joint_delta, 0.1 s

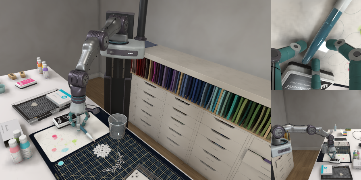R joints 13 90 38 45 33, 570 -116 20, 13 -3 -99, 69 -71 11, 34, tips 0 -23 122, 21 12 123, -21 12 123. Torso joints 852. Camera 1231 112 597, -87 2 -49, -2 100 8

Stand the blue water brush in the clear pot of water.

R501503502492499502t500496502i500500500m500500500
